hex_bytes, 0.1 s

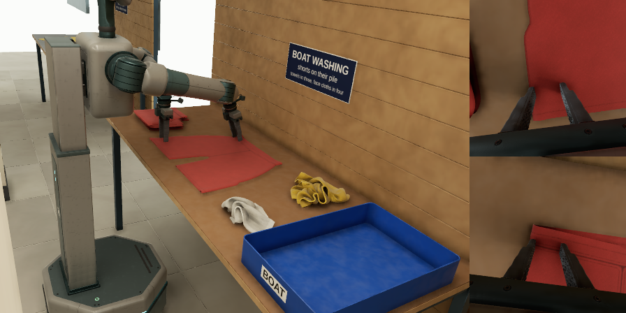R 76 794 2100, 27 95 15, 49 0 -87, 49. L -303 796 2016, 0 100 0, 49 0 -87, 50. Base. Camera 1611, 3 40 92, 100 -8 0

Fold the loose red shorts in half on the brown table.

8008008008008008009DF8008008008008008009CA800800800
